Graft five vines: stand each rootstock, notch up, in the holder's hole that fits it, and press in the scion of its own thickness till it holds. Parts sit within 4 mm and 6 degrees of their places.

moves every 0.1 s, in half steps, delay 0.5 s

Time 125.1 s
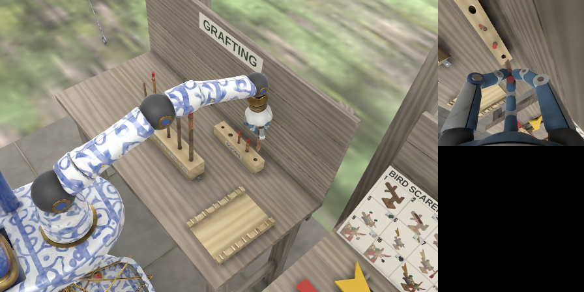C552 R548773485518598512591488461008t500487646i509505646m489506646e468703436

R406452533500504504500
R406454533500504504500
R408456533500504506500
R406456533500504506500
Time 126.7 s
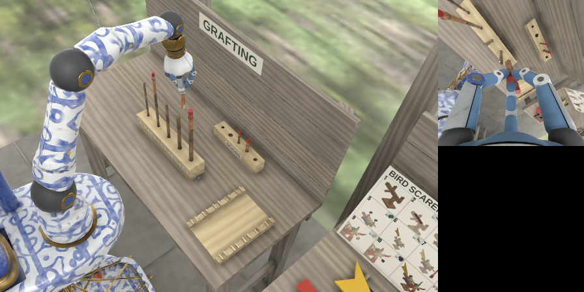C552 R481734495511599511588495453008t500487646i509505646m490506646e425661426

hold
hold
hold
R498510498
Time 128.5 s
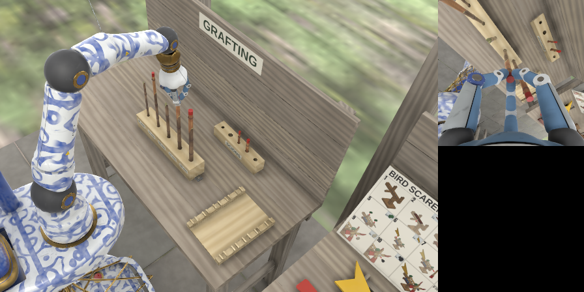C552 R477744492511599511588496453008t500487646i509505646m490506646e423660424

R502484500t500518490i479489486m521485485
R500484498
hold
hold
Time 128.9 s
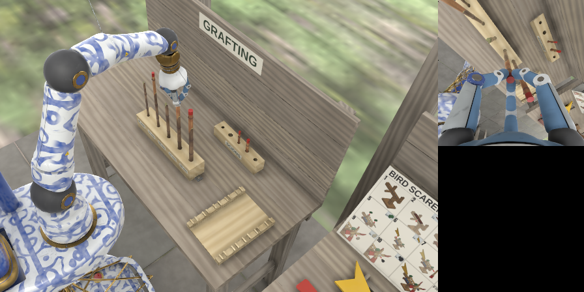C552 R477745492511599512588496453007t500487645i509505646m490506645e423659424

hold
hold
R500506500500504500500
R500512500500506500500
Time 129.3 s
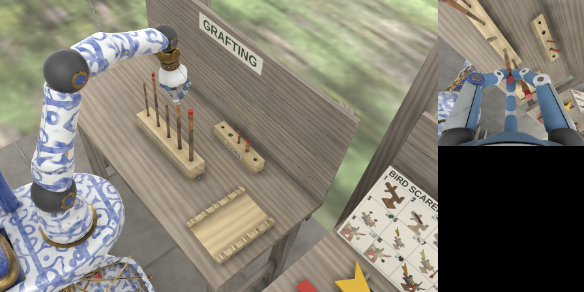C552 R477742492510599511588496453008t500487646i509505646m489506646e422659423

R500512500500506500500
R500508498500506500500t500514493i484491490m517489489
R500504500500506500500t500505498i494497497m506496497
R500500500500502500500t500499500i501500500m499500500
Rt500499500i501501500m499500500
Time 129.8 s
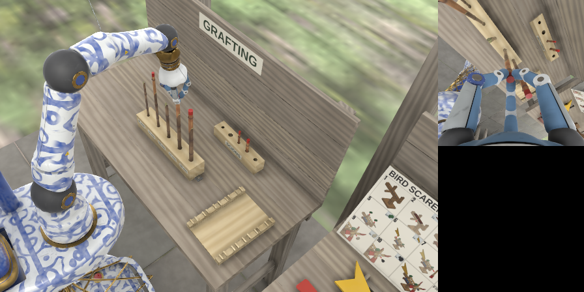C552 R477742492511599511588496452008t500487646i509505646m489506646e422659424

Rt500498500i501501500m498501500
Rt500498500i501501500
Rt500497499i502502499m497501499
hold
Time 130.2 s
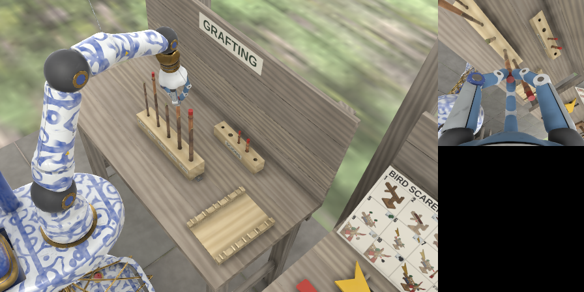C552 R477744492511599510585496448008t500487646i509505646m489506646e423660424

Rt500499500i505502500m498501500
Rt500499501i504502501m498501501
R500496500t500497501i505503501m497502501
R500482500
R502464500
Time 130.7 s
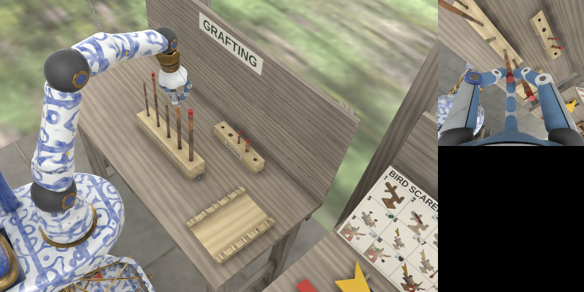C552 R477744492511599510586496448015t500483646i511507646m486508646e423660424

R514450503m499501500
R532446508i501500500
R561466515500498498500
R587490521500496498500
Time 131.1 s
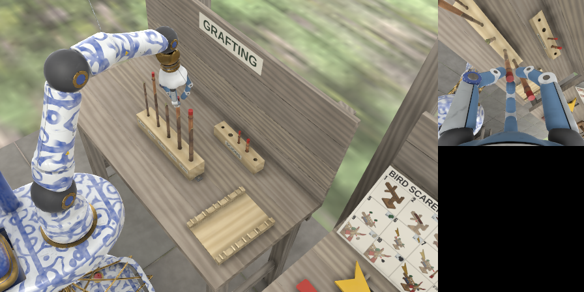C552 R477743492511599510586496448022t500480646i516510646m483509646e423660424

R597514523500494498500
R597534519500494496500
R590550511500494496500
R584562506502494496500
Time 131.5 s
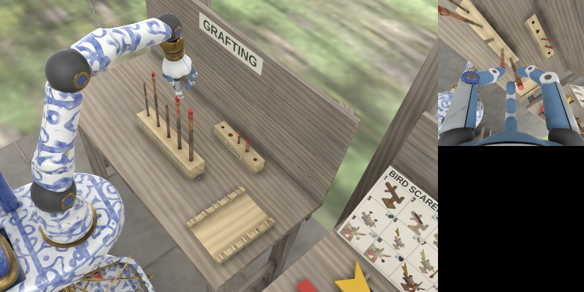C552 R482733493511599511586496449026t500479646i518511647m482510646e423660424

R578572500502494496500
R572578496500496496500
R566584493500496494500
R560586493502494494500
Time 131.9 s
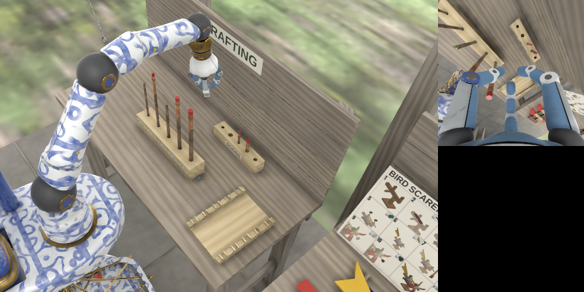C552 R503737497512599510588494452026t500479646i518510647m482510646e436669433

R559586491502494496500
R559586491500494496500
R554582493500494496500
R546576494
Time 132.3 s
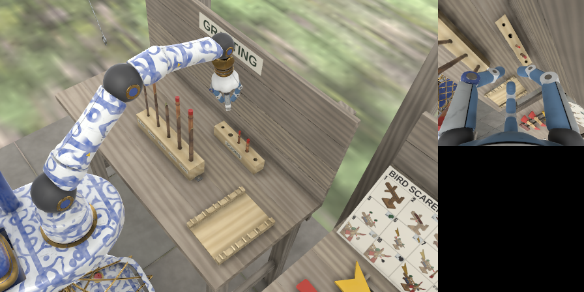C552 R521754497514598511589492456026t500479646i518510647m482510646e449681439

R534568494502498498500
R526556495
R514544499
R504534500500500498500
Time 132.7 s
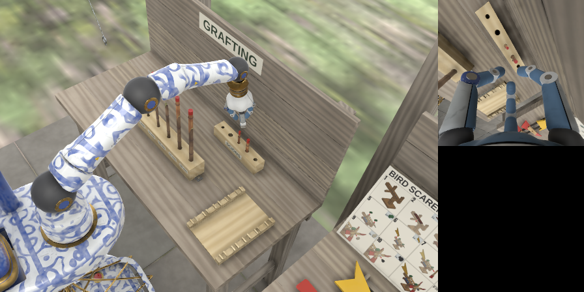C552 R534772495516598511591490460026t500479646i518510647m482510646e459693441

R500518500
R500506498
hold
R500500500
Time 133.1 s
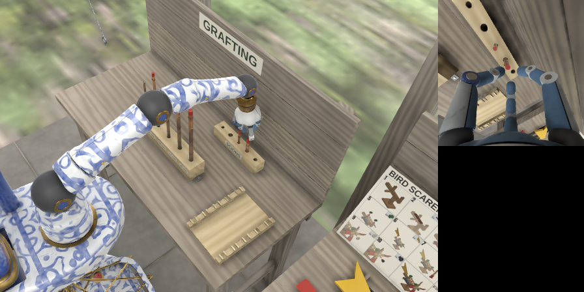C552 R541787494516598512592490461026t500479646i518510647m482510646e465706442

hold
hold
hold
R498510502
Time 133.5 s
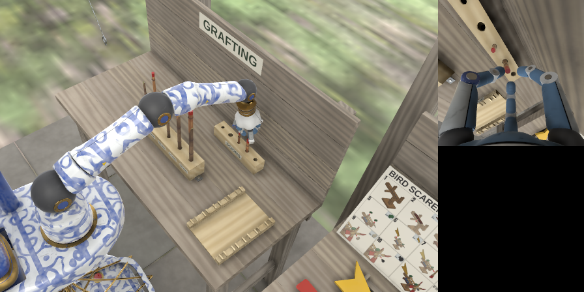C552 R542790494517598512592489461026t500479646i518510647m482510646e466708442

R496522502
R498526502
R500526500
R500522500
R498518500
R498510500
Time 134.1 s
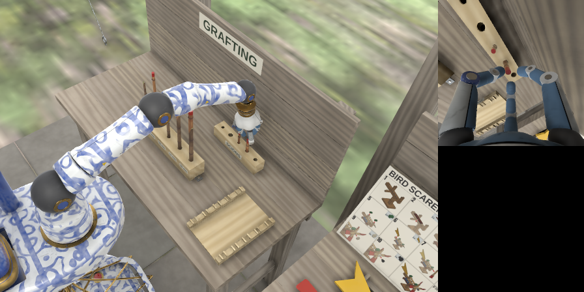C552 R541792495517598512591489461026t500479646i518510647m482510646e466708443

hold
hold
Rt500504500i496497500m504498500
hold
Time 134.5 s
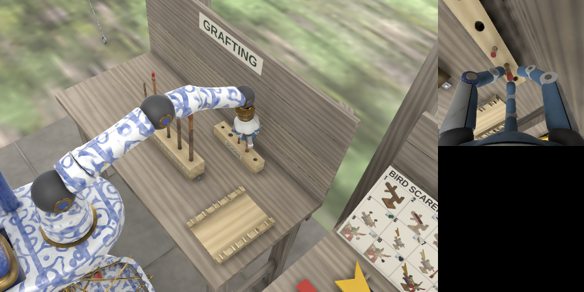C552 R541797495517598512591489461026t500479646i518510647m482510646e467711443

Rt500504500i495497500m504498500
Rt500504500i495498500m504498500
Rt500504500i495498500m504498500
Rt500504500i495497500m504497500
Rt500504500i495497500m504497500
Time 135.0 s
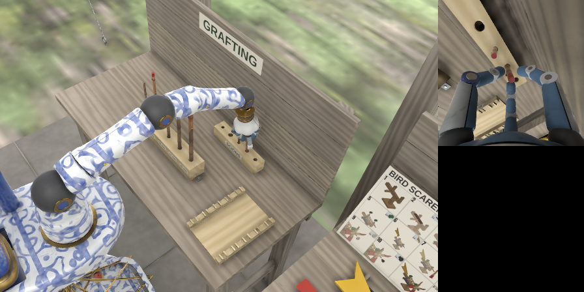C552 R541798495517598512591489461025t500480646i518510647m482510646e467711443

Ri495497500m502499500
Rt500506497i491495495m509495495
Rt500513492i483490487m518490488
Rt500519489i476486481m524486482
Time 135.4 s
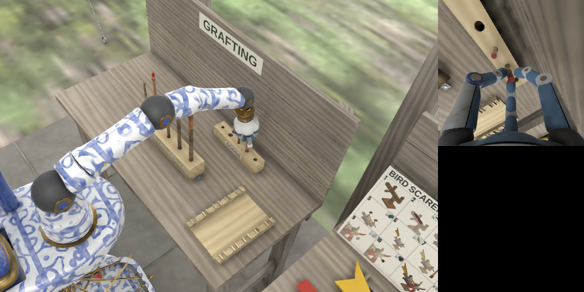C552 R541798495517598512591489461013t500485646i512507647m487508647e467711443

Rt500518489i478487482m523487483
R500490500t500517490
R500476500
R500458500
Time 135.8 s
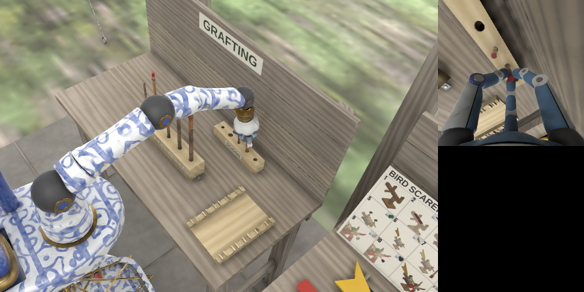C552 R541798495517598512591489461008t500487647i509505648m489506647e467711443

R500442500
R502440500
R500448500
R500462500
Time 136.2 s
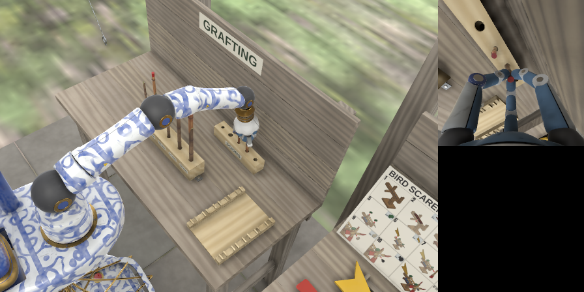C552 R541798495517598512591489461006t500488646i508505646m490506646e467711443

hold
hold
hold
hold
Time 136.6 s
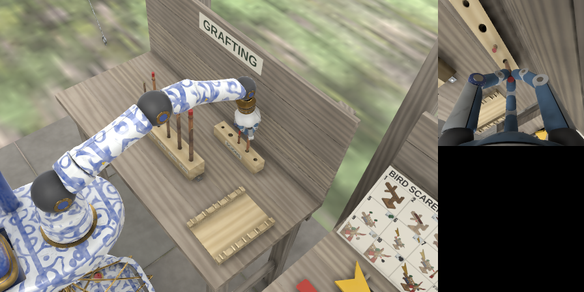C552 R541786495517598512591489461006t500488646i508505646m490506646e465706442

R494474502
R484448505
R459438510500502502500i479488484m522486484
R439440515500506502500e462436494
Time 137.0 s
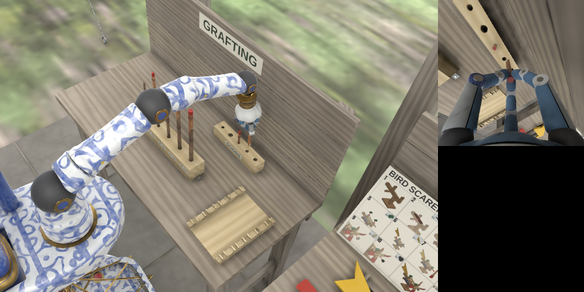C552 R541782495517598512592489461006t500488646i508505646m490506646e465704442

R425442518498508502500
R417444522498508504500
R415446524500508506500
R415446522500508506500
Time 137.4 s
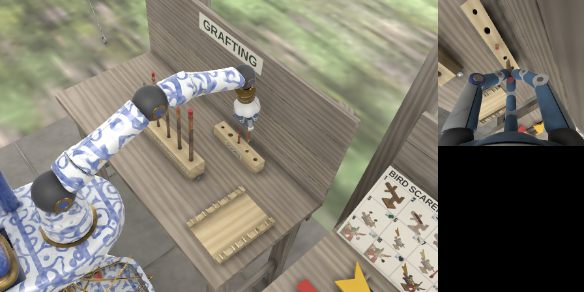C552 R538774496517598512591489461006t500488646i508505646m490506646e463701442

R415444522498508504500
R415446524498508504500
R415446524498508506500
R415446522500508506500
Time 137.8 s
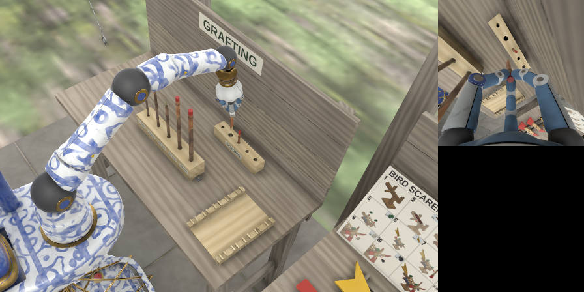C552 R521762500516598511589491456006t500488646i508505646m490506646e453686441

R415448522500508504500
R417448522498508504500
R421456516498508504500
R426464506500506504500
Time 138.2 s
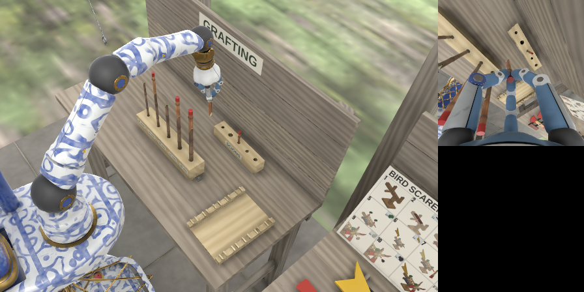C552 R502750505513599510587493450006t500488646i508505646m490506646e440676440

R434476495
R445488485
R459498480
R473504481
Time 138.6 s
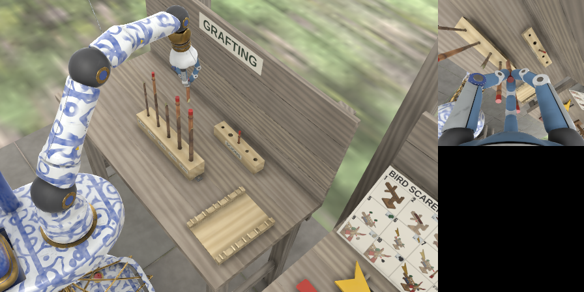C552 R483738510511599508583495445006t500488646i508505646m490506646e430670439

R487502487
R496500496
hold
Ri479489485m521485484
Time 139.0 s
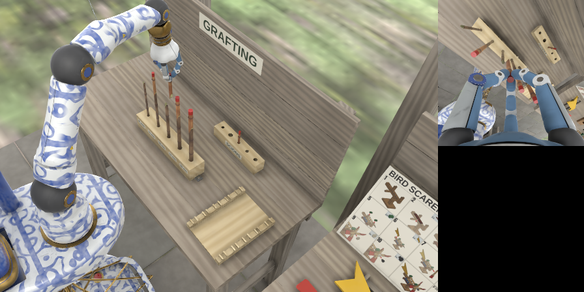C552 R469734508510599509582496443006t500488646i508505646m490506646e422664434

hold
hold
hold
R500510500498504502500
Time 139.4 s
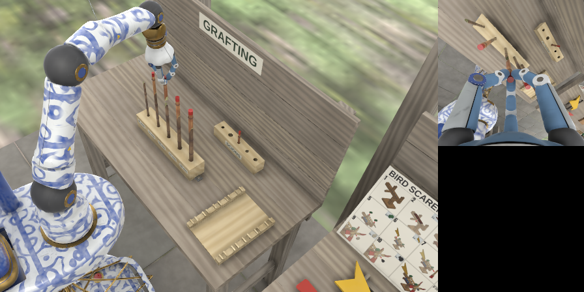C552 R466735506510599508582497443006t500488646i508505646m490506646e420662431

R502518500498506504500
R502520500498504502500
R500518498
R500516500
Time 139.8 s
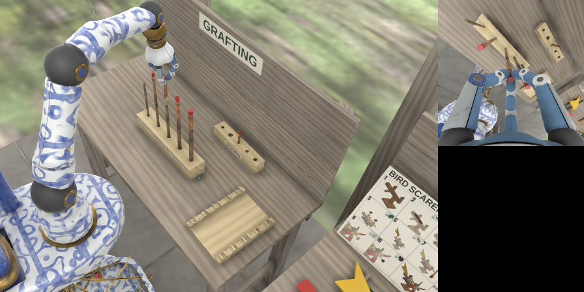C552 R466735506510599508582497443006t500488646i508505646m490505646e420662431

R500516500
R500518500
R498518500
R500518498
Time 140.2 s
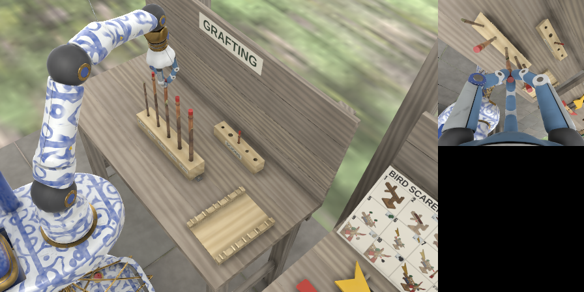C552 R466738506508599506581497441006t500488646i508505646m490505646e421663433

R500516498
hold
R500512500
hold
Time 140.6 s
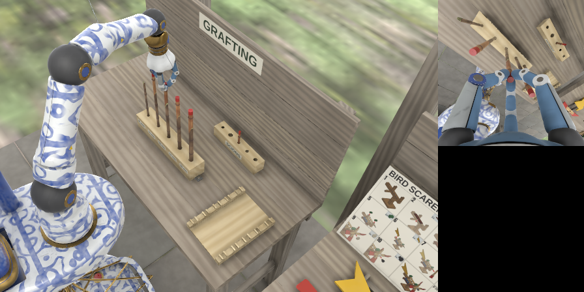C552 R466742506509599506581497441006t500488646i508505646m490505646e421664433

hold
R500498502
R502488502
R502484500
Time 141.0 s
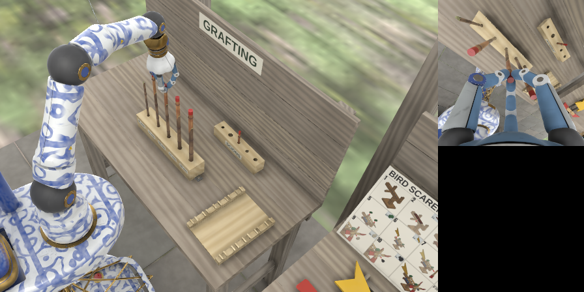C552 R466744506509599507581497441005t500489645i508505646m490506646e421664433

R500486498
R500492500
hold
hold
Rt499517490i480488486
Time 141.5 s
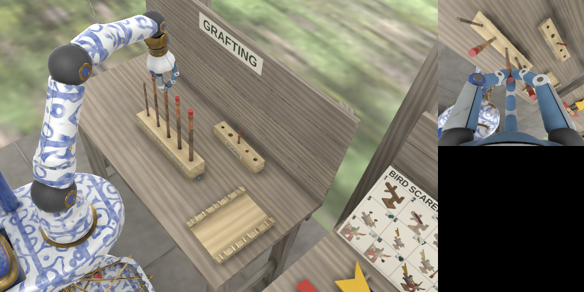C552 R466743506509599506581497441006t500488645i508505646m490505646e421664433

hold
R500506500500496500500
R500512500500492500500
R500512498500492500500
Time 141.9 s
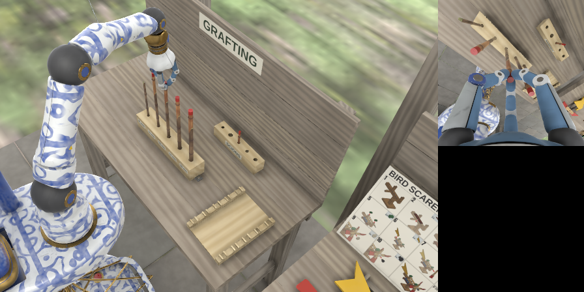C552 R466741506509599506581497441006t500488645i508505646m490505646e421663433

R500508498502492500500t499513493i484491490m517489489
Rt500505498i494497497m506496497
Rt500499500i501500500m499500500
Rt500499500i501501500m499500500
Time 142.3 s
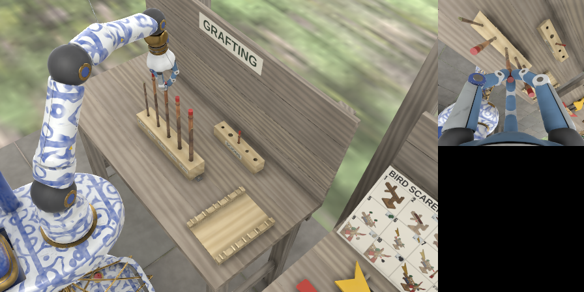C552 R466742506508599507582497443006t500488645i508505646m490505646e421663433

Rt500498499i501501499m499501499
R500502500t500498499i502501499m498501499
Rt500497500i503501500m497501500
hold
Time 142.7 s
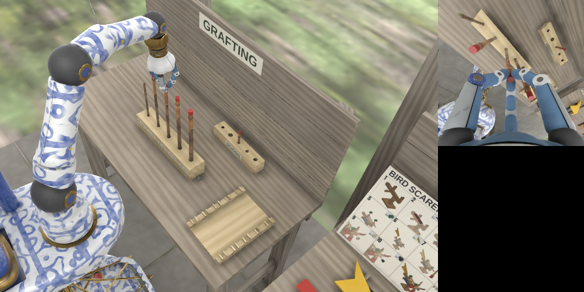C552 R467743506508599508584497446007t500488646i508505646m489506646e422663433

R500496500t500497501i505503501m497502501
R500482500
R504468500
R526464505m499501500
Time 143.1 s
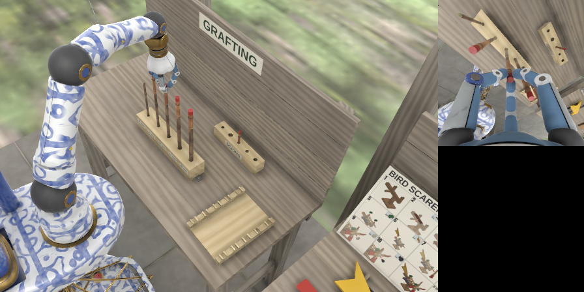C552 R466743506508599508584497446012t500485645i510506646m487507646e422663433

R552468511500498500500i501501500
R575486514500496498500
R591502517500494496500
R595520513502494496500
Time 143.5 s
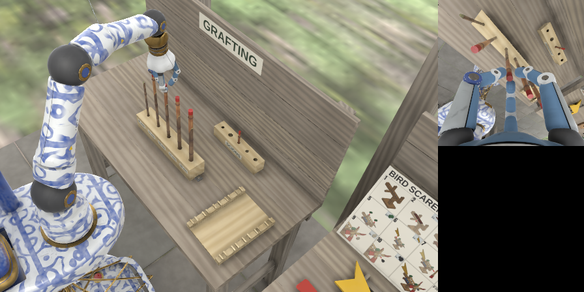C552 R467741506508599508584497446019t500482646i515508647m484508647e421663433

R594536509502494496500
R590548503502494496500
R584558500502494496500
R576566496502494494500
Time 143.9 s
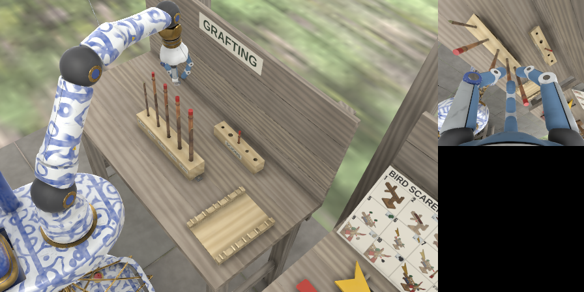C552 R479736508509599508585496448021t500482646i516509647m484509647e427667436

R571572492502492494500
R569576488504492496500
R567578487504494496500
R561580485502494494500
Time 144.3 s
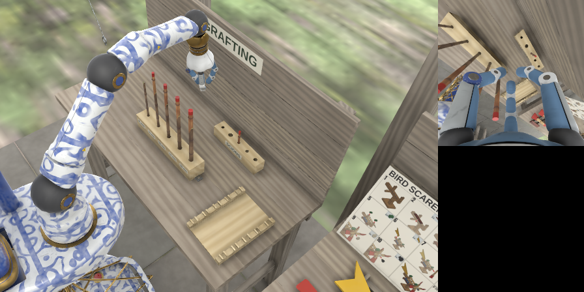C552 R500744510511599509588495452021t500482646i516510647m484509647e439677443

R559578487502494494500
R555574489502494496500
R547568490502496496500
R534560492
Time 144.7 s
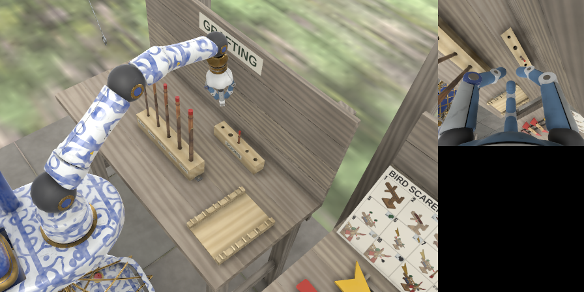C552 R516761508513599511590494457021t500482646i516510647m484509647e449687445

R526552493
R514542497500498498500
R504532500
R500518500
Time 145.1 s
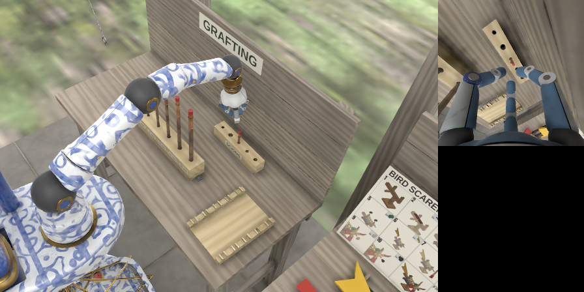C552 R529778505515598513592491461021t500482646i516510647m484509647e458699446

hold
hold
hold
R500500500
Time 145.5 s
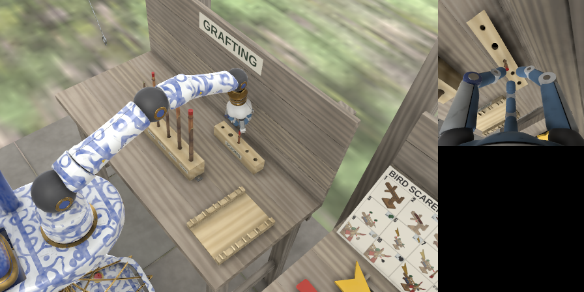C552 R534788504516598513592490462021t500482646i516510647m484509647e462707446

hold
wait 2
R498510500
R496522500
R498528502
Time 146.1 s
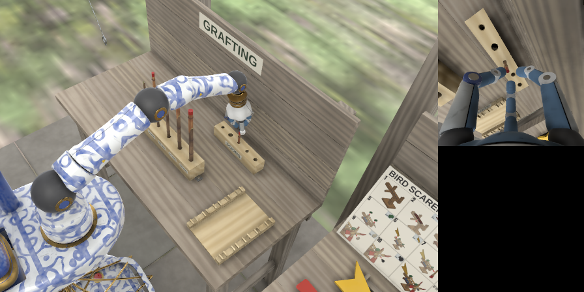C552 R534790504516598513592490462021t500482646i516510647m484509647e463708447

R500526500
R500524500
R498518500
R498508500
R500502500
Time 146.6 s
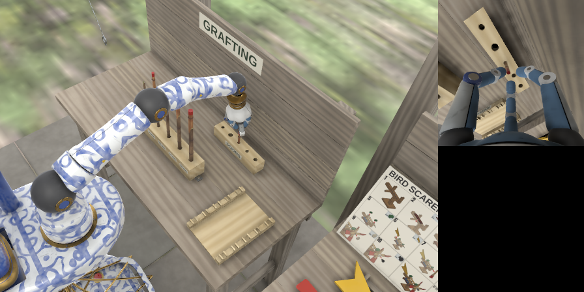C552 R534793504516598513592490462021t500482646i516510647m484509647e463709447

hold
Rt500504500i496497500m504498500
hold
Rt500504500i495497500m504498500
